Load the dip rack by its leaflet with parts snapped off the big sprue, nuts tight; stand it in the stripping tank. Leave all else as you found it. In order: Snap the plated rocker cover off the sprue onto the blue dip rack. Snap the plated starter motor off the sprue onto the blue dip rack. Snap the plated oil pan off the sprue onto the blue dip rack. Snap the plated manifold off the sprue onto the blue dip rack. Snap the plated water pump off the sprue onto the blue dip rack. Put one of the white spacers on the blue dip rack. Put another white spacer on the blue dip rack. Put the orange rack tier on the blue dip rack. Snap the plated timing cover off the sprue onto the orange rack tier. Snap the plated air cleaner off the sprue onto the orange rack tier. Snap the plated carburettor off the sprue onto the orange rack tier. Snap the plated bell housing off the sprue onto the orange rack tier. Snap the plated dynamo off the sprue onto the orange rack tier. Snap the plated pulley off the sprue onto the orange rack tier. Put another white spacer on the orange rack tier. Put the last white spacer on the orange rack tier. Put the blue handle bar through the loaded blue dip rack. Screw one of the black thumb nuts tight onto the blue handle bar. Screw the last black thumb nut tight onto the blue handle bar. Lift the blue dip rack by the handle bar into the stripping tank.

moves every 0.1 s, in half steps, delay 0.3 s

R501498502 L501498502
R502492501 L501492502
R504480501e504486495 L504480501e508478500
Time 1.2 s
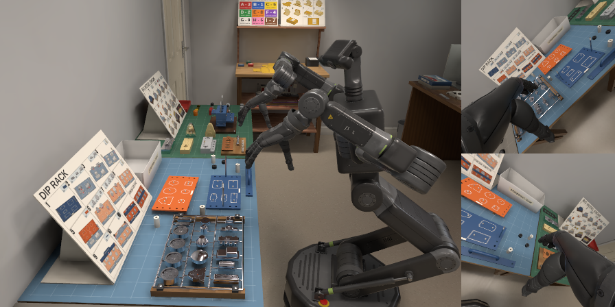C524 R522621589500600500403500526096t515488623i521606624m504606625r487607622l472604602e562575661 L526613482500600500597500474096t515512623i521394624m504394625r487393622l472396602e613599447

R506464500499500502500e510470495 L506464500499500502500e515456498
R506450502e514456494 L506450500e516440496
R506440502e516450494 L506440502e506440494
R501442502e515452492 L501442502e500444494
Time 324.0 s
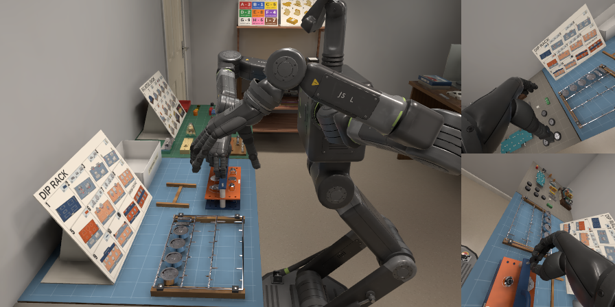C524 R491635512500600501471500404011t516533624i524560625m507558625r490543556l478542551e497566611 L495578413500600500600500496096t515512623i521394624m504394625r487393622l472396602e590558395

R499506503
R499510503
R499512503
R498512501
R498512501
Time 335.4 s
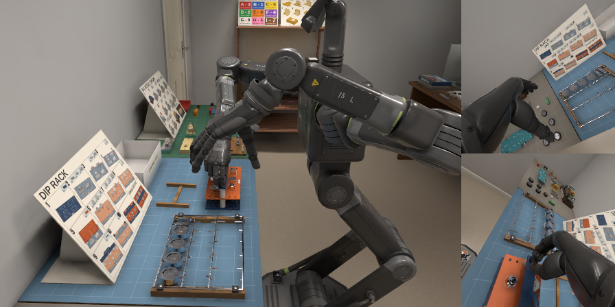C524 R490643512500600501471500404011t518532625i522561625m506556625r490542562l479541556e496572611 L495578413500600500600500496096t515512623i521394624m504394625r487393622l472396602e590558395

Rt500496499m495503499
Rt497497499i505501499m499505499
Rt491498500i508497500m504508500
Rt488501500i510494500m508509501
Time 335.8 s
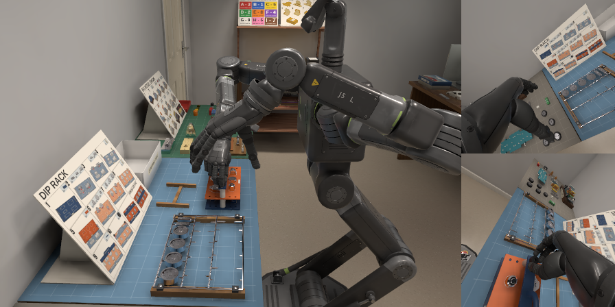C524 R490643512500600501471500404014t521531625i521564625m502555626r490542562l479541556e496572611 L495578413500600500600500496096t515512623i521394624m504394625r487393622l472396602e590558395

Rt489503500i507493500m508506500
Rt495506499i502493499m506501499
Rt502510499i497493499m503495499
Rt505512498i494493498m501492499
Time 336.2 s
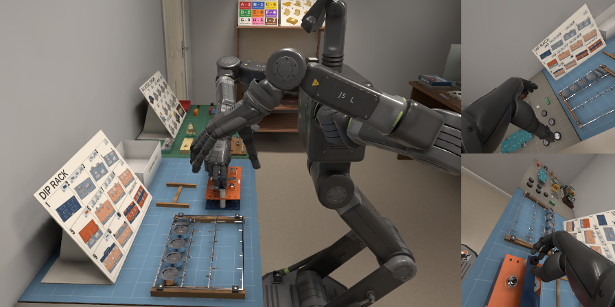C524 R491643512500600501471501404018t511529625i530561625m506564625r490542562l479541556e496572611 L495578413500600500600500496096t515512623i521394624m504394625r487393622l472396602e590558395

Rt507509499i495495499m499492499
Ri496496499
Rt507509498i496497499m498493498
Rt507509497i496497498m497493498
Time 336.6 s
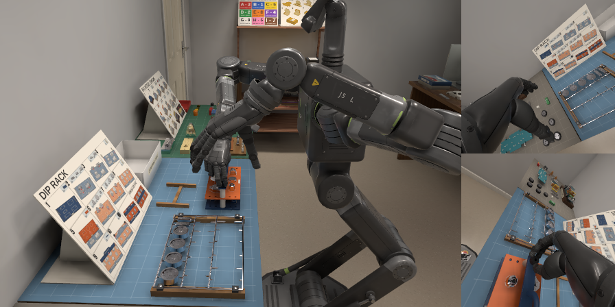C524 R491643512500600501471500404009t509535624i529556625m511561625r490542562l479541556e496572611 L495578413500600500600500496096t515512623i521394624m504394625r487393622l472396602e590558395

Rt508510497i495497498m497493498
Rt508510497i495496498m496492498
Rt507511497i495496498m497492498
Rt506511496i495495497m497492498
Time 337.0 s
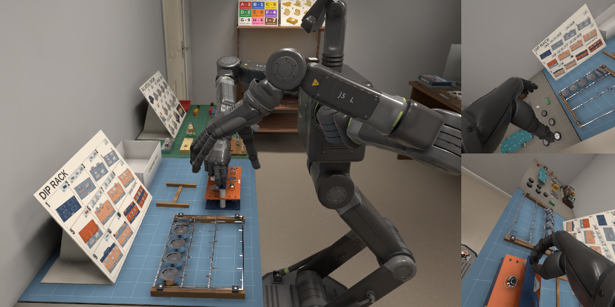C524 R490643512500600501471500404011t512533625i527558625m509560625r490542562l479541556e496572611 L495578413500600500600500496096t515512623i521394624m504394625r487393622l472396602e590558395

Rt505512496m498493498
Rt502501500i498501500m498498500
Rt502497500i500503500m496500500
Rt501496500i501504500m496502500
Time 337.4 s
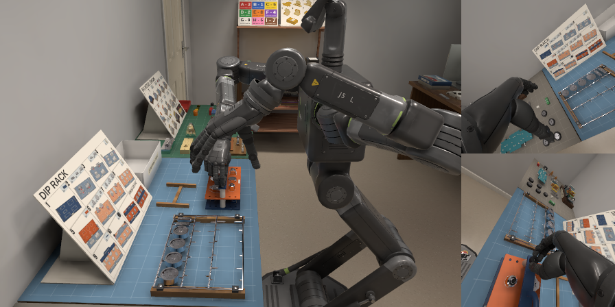C524 R490643512500600501471500404011t519533625i521561625m505555625r490542562l479541556e496572611 L495578413500600500600500496096t515512623i521394624m504394625r487393622l472396602e590558395

Rt499497499i503502499m497504500
Rt493498500i507499500m502507500
Rt488500500i510495500m507509500
Rt487502500i508493500m509508500
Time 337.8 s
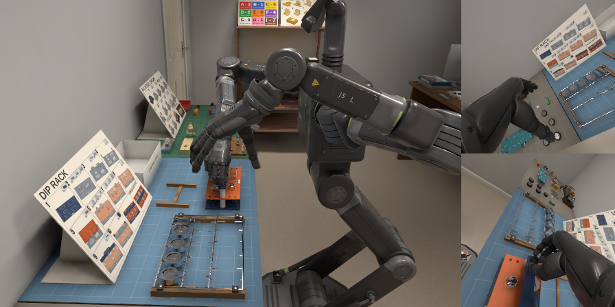C524 R491643512500600501471500404015t521530625i521565625m501555625r490542562l479541556e496572611 L495578413500600500600500496096t515512623i521394624m504394625r487393622l472396602e590558395

Rt493505500i504493500m507503500
Rt500508499i499493499m504497499
Rt505512498i495493499m501492499
Rt505512498i495493499m500492499
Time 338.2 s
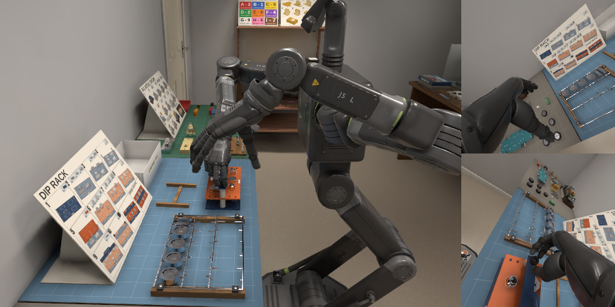C524 R491643512500600501471500404017t509530625i531560625m508565625r490542562l479541556e496572611 L495578413500600500600500496096t515512623i521394624m504394625r487393622l472396602e590558395

Rt507509498i496496499m499493498
Ri496497498m498493498
Rt508509498m497493498
Rt508509497i495498498m497493498
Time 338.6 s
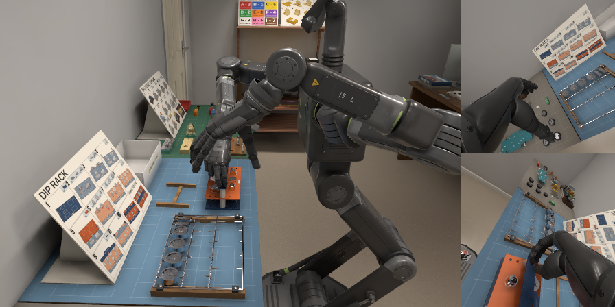C524 R491643512500600501471500404008t509535625i529555625m511561625r490542562l479541556e496572611 L495578413500600500600500496096t515512623i521394624m504394625r487393622l472396602e590558395

Rt508510497i495497498m496492498
Rt508511496i495497498m497492498
Ri495496498m497491498
Rt506512496i496495498
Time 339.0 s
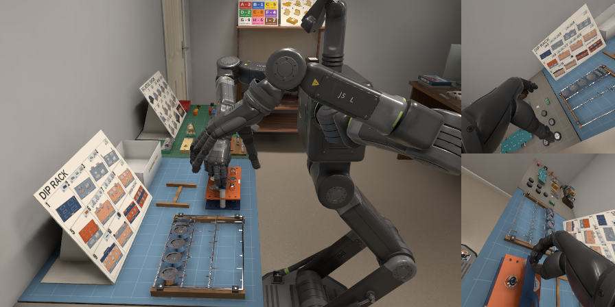C524 R490643512500600501471500404011t513533625i526558625m509560625r490542562l479541556e496572611 L495578413500600500600500496096t515512623i521394624m504394625r487393622l472396602e590558395

Ri496495498m499492498
Rt502499500i499503500m497499500
Rt501497500i500505500m495501500
Rt499496500i502504500m495503500
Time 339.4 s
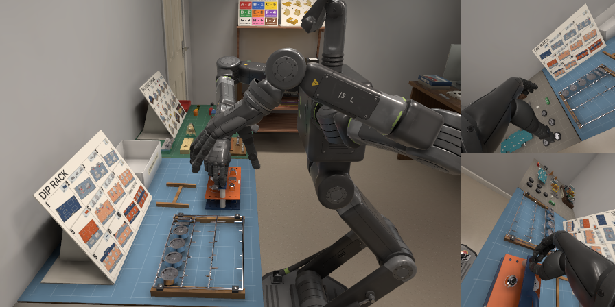C524 R490643512500600501471500404011t520532625i521561625m505555625r490542562l479541556e496572611 L495578413500600500600500496096t515512623i521394624m504394625r487393622l472396602e590558395

Rt495497500i506501500m500506500
Rt490499500i509496500m505508500
Rt488502500i510493500m509509500
Rt491504500i506493500m508505500
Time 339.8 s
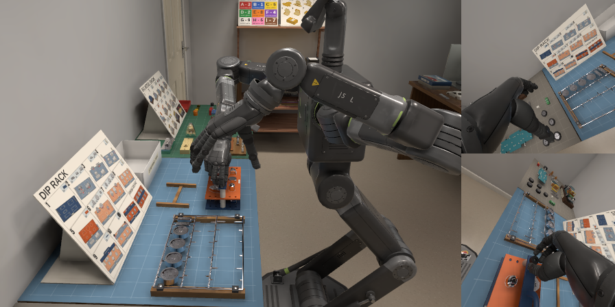C524 R491643512500600501471500404017t521529625i521566625m500556625r490542562l479541556e496572611 L495578413500600500600500496096t515512623i521394624m504394625r487393622l472396602e590558395

Rt497507499i501493499m505500499
Rt503510498i496493498m502494499
Rt505512498i494492498m500492499
Rt507509498i496496499m499492499
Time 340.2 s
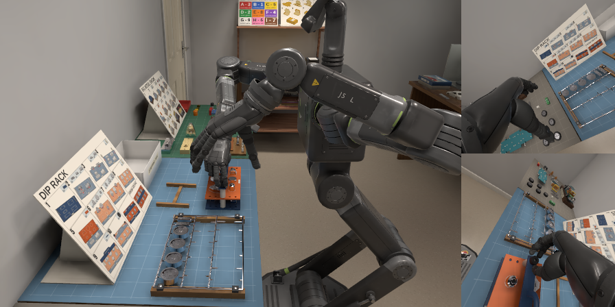C524 R491643512500600501471500404016t508531625i532559625m509565625r490542562l479541556e496572611 L495578413500600500600500496096t515512623i521394624m504394625r487393622l472396602e590558395

Rt507509498i496496499
Ri496497499m498493498
Rt507510497i496497498m497493497
Rt508510497i495497498m496493498
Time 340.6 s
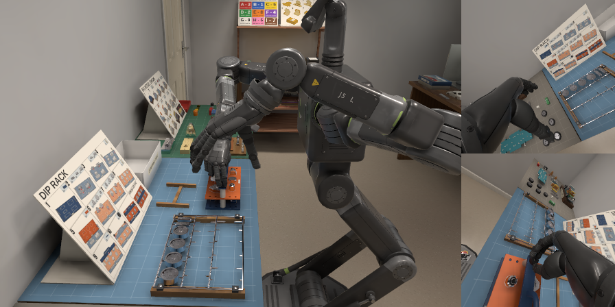C524 R490643512500600501471500404009t510534625i529556625m511561625r490542562l479541556e496572611 L495578413500600500600500496096t515512623i521394624m504394625r487393622l472396602e590558395

Rt508511497i495497498m496492498
Rt508511496i495497498m497491498
Rt507512496i495495498m498492498
Ri496495498m498493498
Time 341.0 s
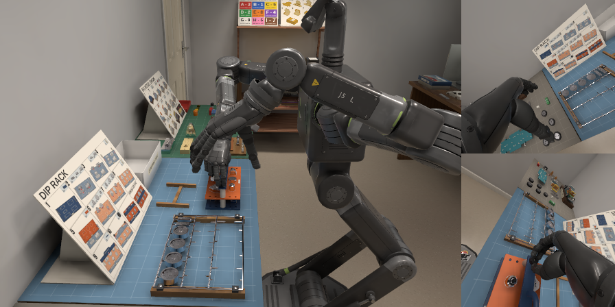C524 R490643512500600501471500404011t513533625i525559625m508559625r490542562l479541556e496572611 L495578413500600500600500496096t515512623i521394624m504394625r487393622l472396602e590558395

Rt502500500i498501500m497498500
Rt502497500i500504500m495501501
Rt501496500i502504500m496502501
Rt498497500i504502500m498505500
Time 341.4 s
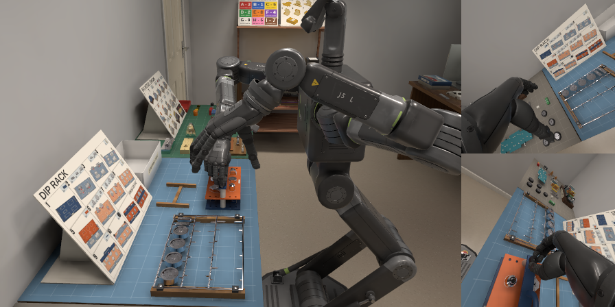C524 R490643512500600501471500404010t520533625i520562625m505554625r490542562l479541556e496572611 L495578413500600500600500496096t515512623i521394624m504394625r487393622l472396602e590558395

Rt492498500i508498500m503508500
Rt488501500i510494500m508509500
Rt488502500i508493500m509507500
Rt494505499i503493499m506502499
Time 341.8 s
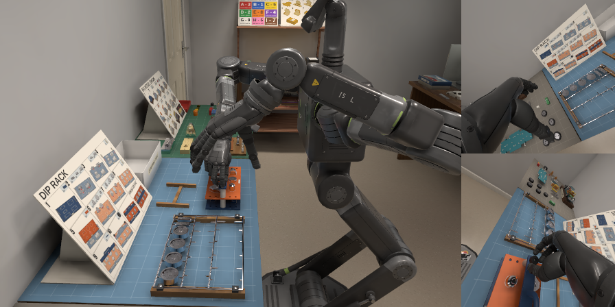C524 R491643512500600501471500404017t520529625i523565625m501557625r490542562l479541556e496572611 L495578413500600500600500496096t515512623i521394624m504394625r487393622l472396602e590558395

Rt501509499i497493499m503496499
Rt505512498i494492498m501492498
Rt507510499i495495499m499491499
Rm499493498
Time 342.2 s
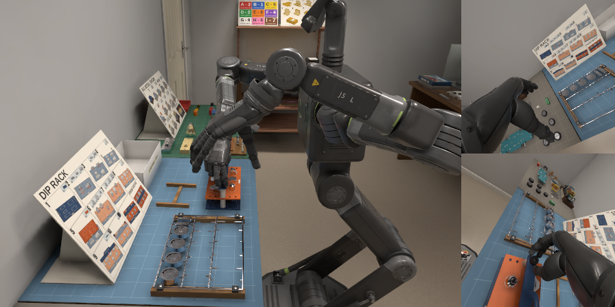C524 R491643512500600501471500404014t508532624i532558625m510564625r490542562l479541556e496572611 L495578413500600500600500496096t515512623i521394624m504394625r487393622l472396602e590558395

Rt507508498i496496498m498493498
Rt507509497i496496498m498493498
Rt508509497i495497498m496493498
Rt508510497i495496498m496492498
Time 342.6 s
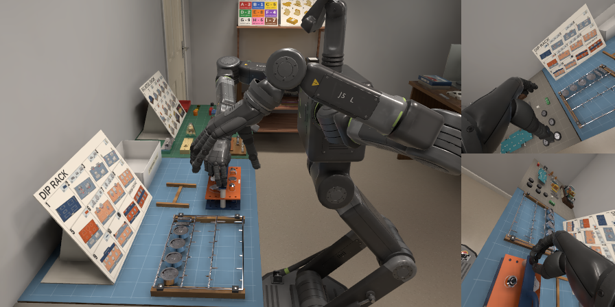C524 R490643512500600501471500404010t510534625i528557625m511561625r490542562l479541556e496572611 L495578413500600500600500496096t515512623i521394624m504394625r487393622l472396602e590558395

Rt508511497i495496498m496492498
Ri495495498
Rt506512496m498493498
R501500502t503501499i497500499m498498500
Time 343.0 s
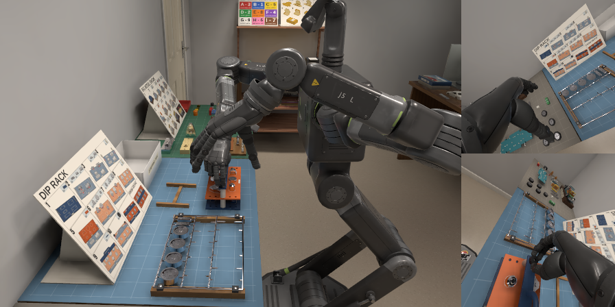C524 R490643512500600501471500404011t514533625i525560625m508558625r490542562l479541556e496572611 L495578413500600500600500496096t515512623i521394624m504394625r487393622l472396602e590558395

Rt503498499i499502499m496500500
Rt502496499i501504499m495502500
Rt500497500i503503500m497503500
Rt494498500i506500500m501506500
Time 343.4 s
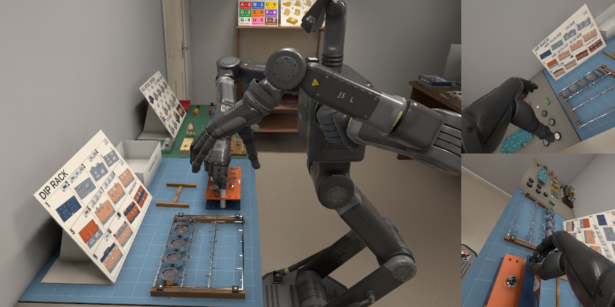C524 R490643512500600501471500404011t520532625i520563625m504554625r490542562l479541556e496572611 L495578413500600500600500496096t515512623i521394624m504394625r487393622l472396602e590558395

Rt489500500i509495500m506508500
Rt487502500i509493500m509508500
Rt492504500i505493500m507504500
Rt498507500i500493500m505499500
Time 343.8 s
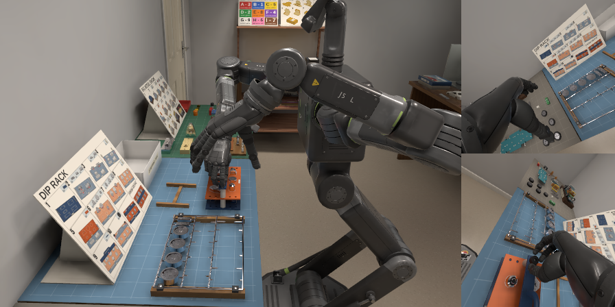C524 R491643512500600501471500404018t518529624i525565625m502559625r490542562l479541556e496572611 L495578413500600500600500496096t515512623i521394624m504394625r487393622l472396602e590558395

Rt504511499i496492499m502494499
Rt506512498i494493498m500492499
Rt507509498i495495498m499493498
Rt507508498i496496498m498493498
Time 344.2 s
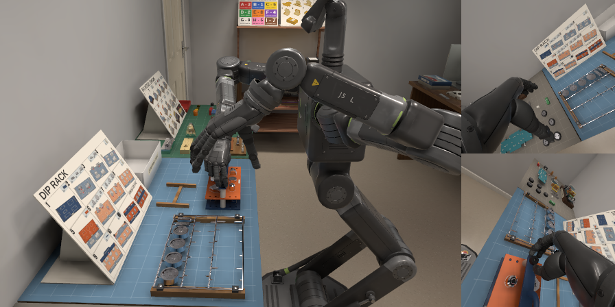C524 R491643512500600501471500404011t508534624i531557625m510563625r490542562l479541556e496572611 L495578413500600500600500496096t515512623i521394624m504394625r487393622l472396602e590558395

Rt508508498i496496498
Rt508509497i495496498m497493498
Rt508509497i495496498m496493498
Rt508510497i494496498m496492499
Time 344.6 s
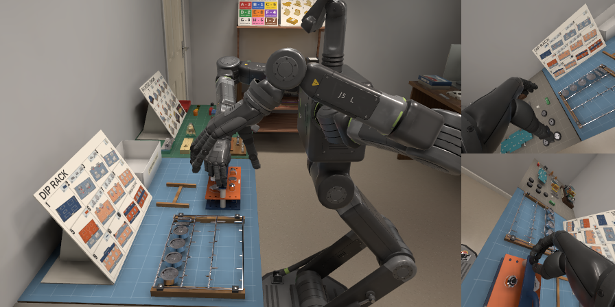C524 R490643512500600501471500404010t511534625i528557625m511560625r490542562l479541556e496572611 L495578413500600500600500496096t515512623i521394624m504394625r487393622l472396602e590558395

hold
Rt506512497i495495498m498493499
Rm499494498
Rt502500499i498501499m497499500
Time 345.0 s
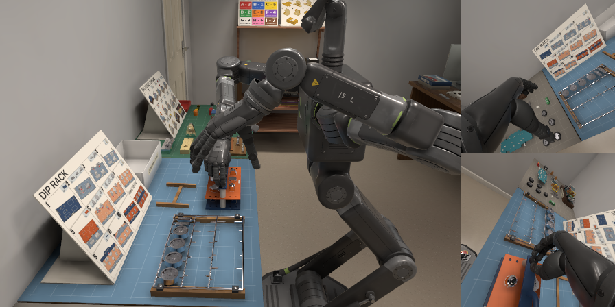C524 R490643512500600501471500404011t517533625i524561626m507556625r490542562l479541556e496572611 L495578413500600500600500496096t515512623i521394624m504394625r487393622l472396602e590558395

Rt501497499i500504499m495502500
Rt500496499i502504499m495503500
Rt497497500i505501500m499506500
Rt491499500i509497500m504508500
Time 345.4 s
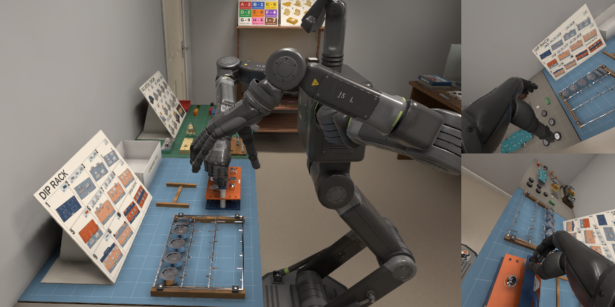C524 R490643512500600501471501404012t521532625i520563625m504554625r490542562l479541556e496572611 L495578413500600500600500496096t515512623i521394624m504394625r487393622l472396602e590558395

Rt488501500i510493500m508509500
Rt490503500i506493500m508506500
Rt495506500i502493500m506500500
Rt501510499i497493499m503495499
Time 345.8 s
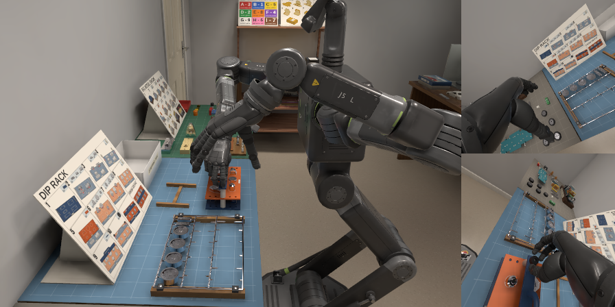C524 R491643512500600501471500404019t515529624i527564625m503561625r490542562l479541556e496572611 L495578413500600500600500496096t515512623i521394624m504394625r487393622l472396602e590558395

Rt505512498i495492498m500492498
Rt507509498i495495499m499492498
Ri496496499
Rt507508498i496497498
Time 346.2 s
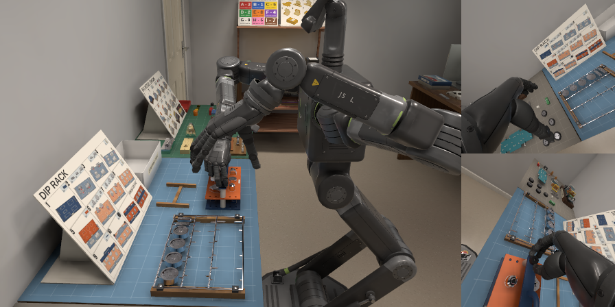C524 R491643512500600501471500404011t508534624i531556625m511563625r490542562l479541556e496572611 L495578413500600500600500496096t515512623i521394624m504394625r487393622l472396602e590558395

Rt507509498i496497498m497493498
Rt508509497i495497498
Rt508510497i494497498m496492498
Rt508511497i494496498
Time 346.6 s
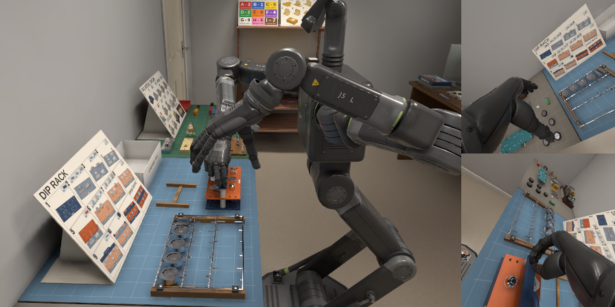C524 R490643512500600501471500404010t511534625i528557625m511560625r490542562l479541556e496572611 L495578413500600500600500496096t515512623i521394624m504394625r487393622l472396602e590558395

Ri495495498m497492499
Ri496495498m498493499
Rt503501499i498501499m498498500
Rt502498499i500503499m496501500
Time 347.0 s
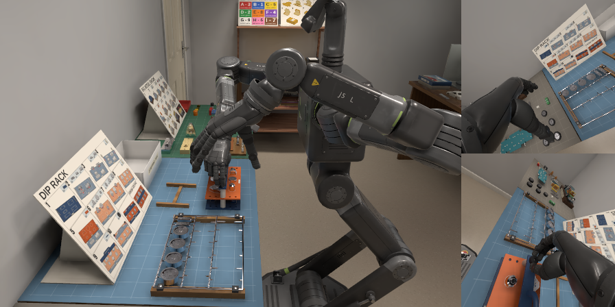C524 R490643512500600501471500404011t517532625i523561625m506556625r490542562l479541556e496572611 L495578413500600500600500496096t515512623i521394624m504394625r487393622l472396602e590558395

Rt502496499i501504499m496503500
Rt499497499i503502500m497505500
Rt494498500i507499500m502507500
Rt488500500i510495500m507509500
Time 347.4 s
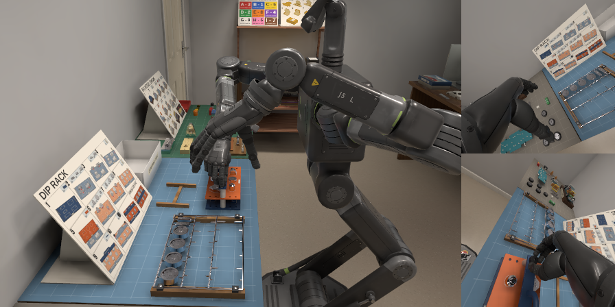C524 R490643512500600501471501404012t520531625i520563625m504553625r490542562l479541556e496572611 L495578413500600500600500496096t515512623i521394624m504394625r487393622l472396602e590558395

Rt488502500i508493500m509508500
Rt493505500i504493500m507503500
Rt500509500i499493500m504497500
Rt504512499i495493499m501493499
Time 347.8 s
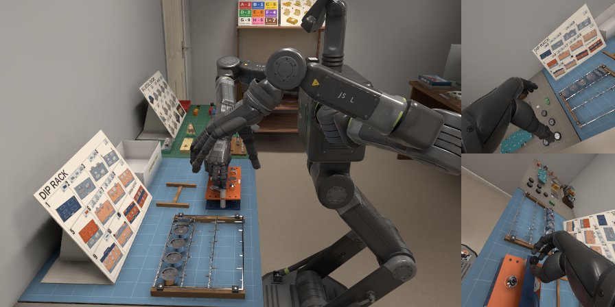C524 R491643512500600501471500404019t513529624i529562625m505562625r490542562l479541556e496572611 L495578413500600500600500496096t515512623i521394624m504394625r487393622l472396602e590558395

Rt505512498i495493499m499492499
Rt507509498i496496499m498493498
Ri496496498m498493498
Rt508509498i496497498m498493498
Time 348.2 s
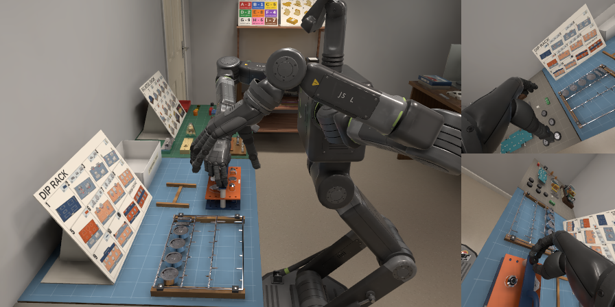C524 R491643512500600501471500404010t509534625i530556625m511562625r490542562l479541556e496572611 L495578413500600500600500496096t515512623i521394624m504394625r487393622l472396602e590558395

Rt508509497i495497498m497493498
Rt508510497i495497498m496492498
Rt508510497i494496498m496492498
Rt507511496m497492498
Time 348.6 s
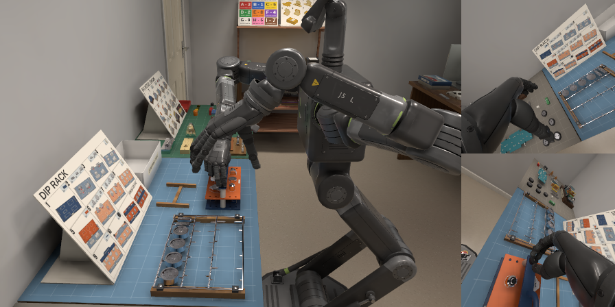C524 R490643512500600501471500404010t511534625i527558625m510560625r490542562l479541556e496572611 L495578413500600500600500496096t515512623i521394624m504394625r487393622l472396602e590558395

Ri496495497m498493498
Rt504512496m499493498
Rt503499499i499502499m497500500
Rt502496500i500504500m495502500
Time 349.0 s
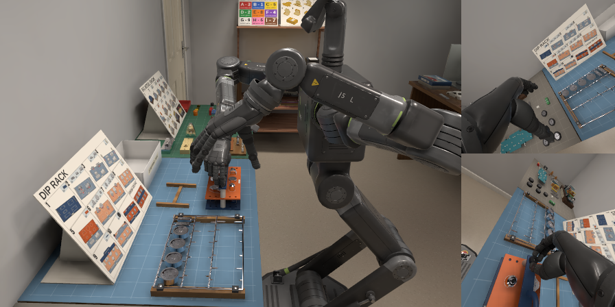C524 R490643512500600501471500404011t518533625i522561625m505555625r490542562l479541556e496572611 L495578413500600500600500496096t515512623i521394624m504394625r487393622l472396602e590558395

Rt500496500i502504500m496503500
Rt496497500i505501500m500506500
Rt490499500i509496500m505508500
R499500503t488501500i510493500m509509500
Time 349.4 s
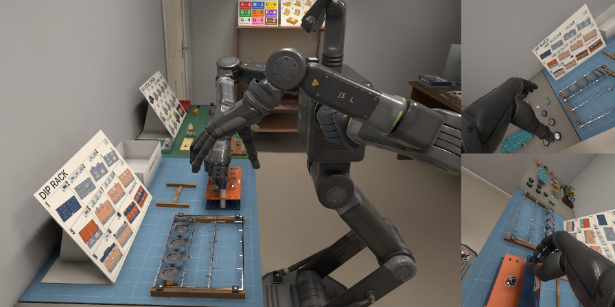C524 R491643512500600501471500404014t521531624i521564625m501555625r490542562l479541556e496572611 L495578413500600500600500496096t515512623i521394624m504394625r487393622l472396602e590558395

Rt491504500i506493500m508505500
Rt497507500i501493500m505500500
Rt502511499i496493499m502494499
Rt505512498i494492499m500492499
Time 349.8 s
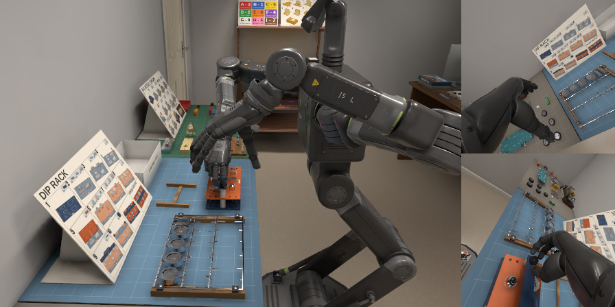C524 R491643512500600501471500404018t510529624i531561625m507564625r490542562l479541556e496572611 L495578413500600500600500496096t515512623i521394624m504394625r487393622l472396602e590558395

Rt507509498i495495498m499492498
Ri496496498
Rt507508498i496496498m498493498
Rt508509497i495496498m497493498
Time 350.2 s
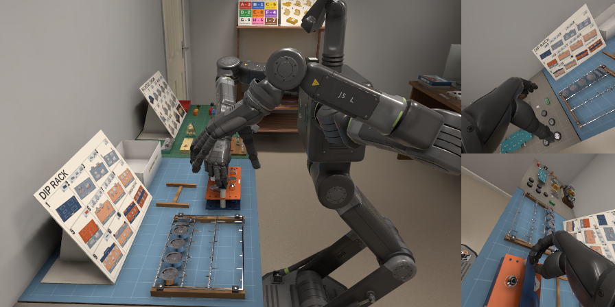C524 R491643512500600501471500404009t509535625i529556625m511561625r490542562l479541556e496572611 L495578413500600500600500496096t515512623i521394624m504394625r487393622l472396602e590558395

Rt508509497i495496498m496493498
Rt508510497i495496498m496492499
Rt507511497i495495498m497492499
Rt506511497i495495498
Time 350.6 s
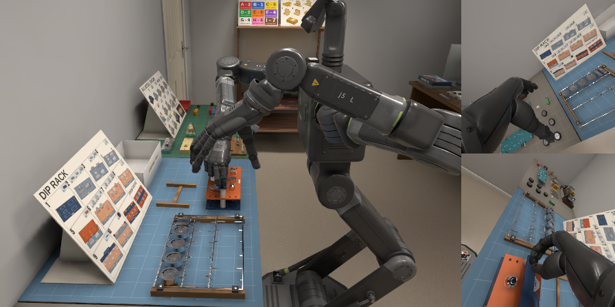C524 R490643512500600501471500404011t513534625i527559625m509559625r490542562l479541556e496572611 L495578413500600500600500496096t515512623i521394624m504394625r487393622l472396602e590558395

Rm499493498
Rt503500499i498501499m497499499
Rt502497499i500503499m495501500
Rt501496499i501504499m495503500
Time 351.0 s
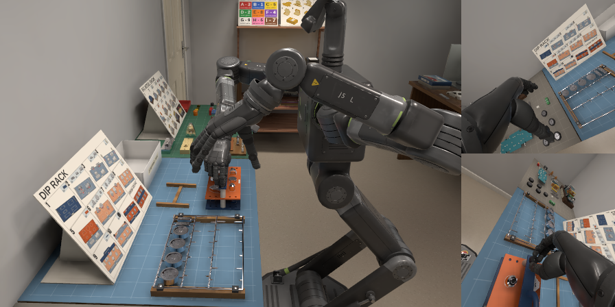C524 R490643512500600501471500404011t519533625i521562626m506555625r490542562l479541556e496572611 L495578413500600500600500496096t515512623i521394624m504394625r487393622l472396602e590558395

Rt498497500i504501500m498505500
Rt492498500i508498500m503507500
Rt488501500i510494500m508509500
Rt488502500i507493500m509507500
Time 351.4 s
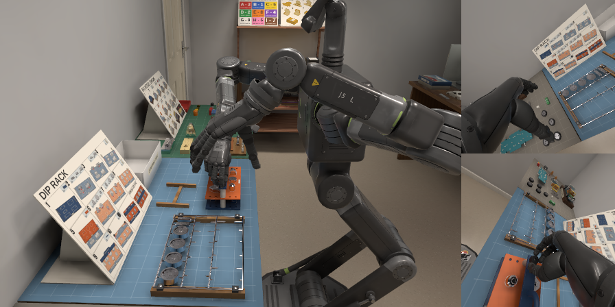C524 R491643512500600501471500404016t521530624i521565625m501556625r490542562l479541556e496572611 L495578413500600500600500496096t515512623i521394624m504394625r487393622l472396602e590558395

Rt494505500i503493500m506502500
Rt501509499i498493499m503496499
Rt505512498i495492498m501492498
Rt507510499m499491499
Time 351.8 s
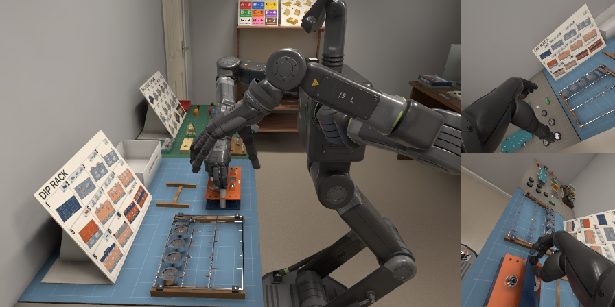C524 R491643512500600501471500404017t508530624i531560625m509565625r490542562l479541556e496572611 L495578413500600500600500496096t515512623i521394624m504394625r487393622l472396602e590558395

Rt507508499i495496499m499493499
Rt507508498
Rt507509497i495496498m498494497
Rt507509497i495496498m497493498
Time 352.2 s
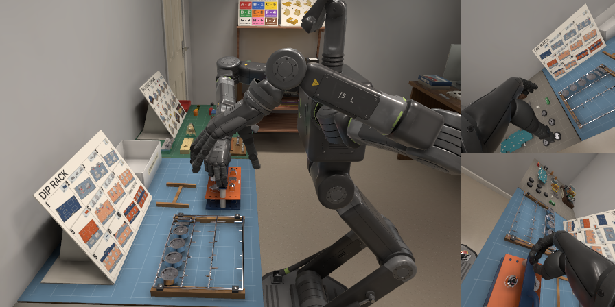C524 R491643512500600501471500404009t510535625i530556625m511560625r490542562l479541556e496572611 L495578413500600500600500496096t515512623i521394624m504394625r487393622l472396602e590558395

Rt508510497i494496497m496493498
Rt508510497m496492499
Rt507511497i495495498
Ri496494498m498493498
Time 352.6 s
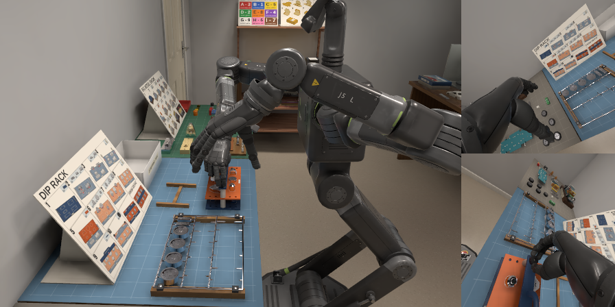C524 R490643512500600501471500404011t513533625i526560625m509559625r490542562l479541556e496572611 L495578413500600500600500496096t515512623i521394624m504394625r487393622l472396602e590558395

Rt503501500i497500500m498498500
Rt502498499i499502499m496500500
Rt502497499i501504499m495502500
Rt500497499i503503499m497504500
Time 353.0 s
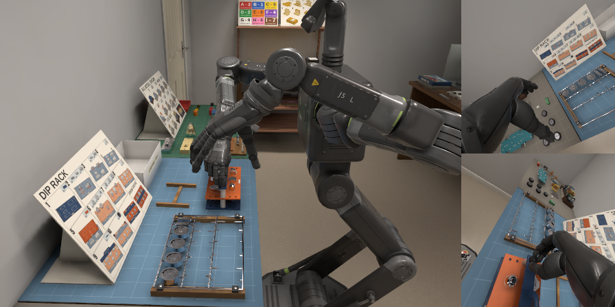C524 R490643512500600501471500404011t520533625i521562625m505554625r490542562l479541556e496572611 L495578413500600500600500496096t515512623i521394624m504394625r487393622l472396602e590558395

Rt494498500i506500500m501507500
Rt489499500i509495500m506509500
Rt487502500i509493500m509508500
Rt492504500i505493500m507504500
